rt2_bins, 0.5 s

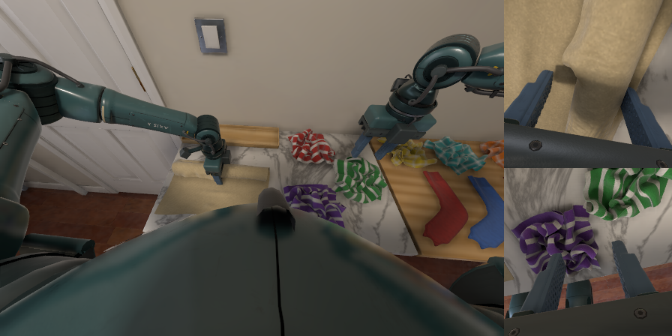R 407 -257 1051, -1 0 -100, 0 -100 0, 49. L 429 151 873, 6 -1 -100, 100 2 6, 70. Base. Head 6 54. Camera 102 7 1375, 58 6 -81, 10 -100 0

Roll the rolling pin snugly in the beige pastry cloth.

0 128 128 128 128 128 128 141 128 127 130 128 191 128 93 128 128 128 128 128
